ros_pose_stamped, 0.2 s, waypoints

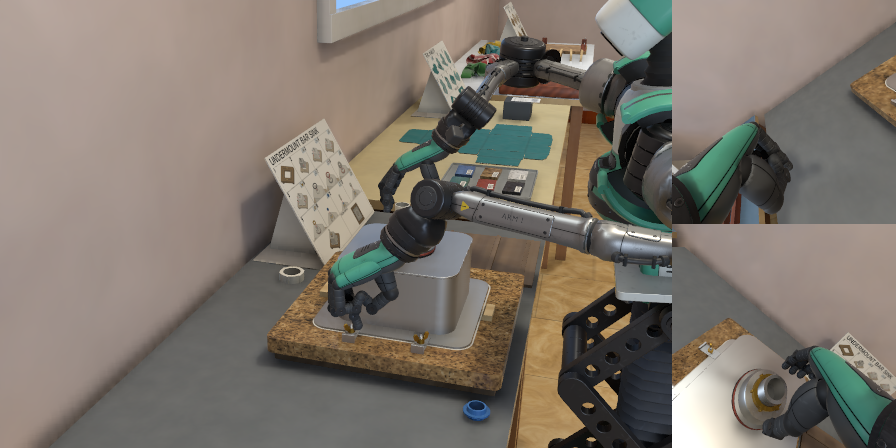R 440 -30 1020, 0 -1 -100, 100 2 0, 78, tips 15 1 125, 21 93 125, 4 93 125, -13 94 122, -28 95 107. L 421 415 1003, 1 0 -100, -100 -9 -1, 0, tips 22 -44 81, 17 -48 125, 6 -43 75, -10 -40 66, -22 -38 60. Base. Camera 168 1330 1513, 28 -89 -36, -95 -30 0
right_pose: {position: {x: 0.4405, y: -0.0302, z: 1.0196}, orientation: {x: 0.701, y: 0.713, z: -0.005, w: 0.002}}
right_gripper: {position: 0.0778}
right_thumb: {thumb_x: 0.0149, thumb_y: 0.0005, thumb_z: 0.1247}
right_index: {index_x: 0.0213, index_y: 0.0933, index_z: 0.1255}
right_middle: {middle_x: 0.0038, middle_y: 0.0933, middle_z: 0.1255}
right_ring: {ring_x: -0.0128, ring_y: 0.0936, ring_z: 0.1219}
right_little: {little_x: -0.0280, little_y: 0.0952, little_z: 0.1069}
left_pose: {position: {x: 0.4211, y: 0.4150, z: 1.0028}, orientation: {x: -0.738, y: 0.675, z: -0.003, w: 0.001}}
left_gripper: {position: 0.0000}
left_thumb: {thumb_x: 0.0215, thumb_y: -0.0437, thumb_z: 0.0805}
left_index: {index_x: 0.0173, index_y: -0.0478, index_z: 0.1245}
left_middle: {middle_x: 0.0058, middle_y: -0.0433, middle_z: 0.0745}
left_ring: {ring_x: -0.0100, ring_y: -0.0405, ring_z: 0.0663}
left_little: {little_x: -0.0222, little_y: -0.0384, little_z: 0.0597}
base: {forward: 0.0000, left: 0.0000, turn_left: 0.000}

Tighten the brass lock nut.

right_pose: {position: {x: 0.4419, y: -0.0307, z: 1.0105}, orientation: {x: 0.543, y: 0.840, z: -0.004, w: -0.001}}
right_gripper: {position: 0.0711}
right_thumb: {thumb_x: 0.0150, thumb_y: 0.0036, thumb_z: 0.1252}
right_index: {index_x: 0.0213, index_y: 0.0914, index_z: 0.1260}
right_middle: {middle_x: 0.0038, middle_y: 0.0918, middle_z: 0.1255}
right_ring: {ring_x: -0.0127, ring_y: 0.0932, ring_z: 0.1218}
right_little: {little_x: -0.0280, little_y: 0.0943, little_z: 0.1069}
left_pose: {position: {x: 0.4211, y: 0.4149, z: 1.0028}, orientation: {x: -0.738, y: 0.675, z: -0.003, w: 0.001}}
left_thumb: {thumb_x: 0.0215, thumb_y: -0.0437, thumb_z: 0.0806}
left_index: {index_x: 0.0173, index_y: -0.0480, index_z: 0.1246}
left_middle: {middle_x: 0.0058, middle_y: -0.0433, middle_z: 0.0744}
left_ring: {ring_x: -0.0104, ring_y: -0.0402, ring_z: 0.0663}
left_little: {little_x: -0.0227, little_y: -0.0383, little_z: 0.0605}
